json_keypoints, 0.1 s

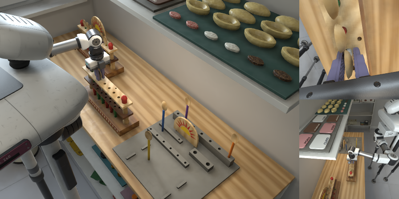R 607 230 202, 1 -1 -100, 98 -20 1, 17. Base. Camera -81 -675 1101, 55 47 -69, 65 -76 0
{"arm": {"points": [606.3, 231.4, 322.4, 588.8, 234.0, 202.3, 625.3, 226.5, 202.6]}, "base": [0.0, 0.0, 0.000]}

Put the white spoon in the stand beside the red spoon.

{"arm": {"points": [606.6, 231.4, 322.9, 585.9, 234.6, 202.8, 628.5, 225.9, 203.1]}, "base": [-0.1, 0.0, 0.000]}
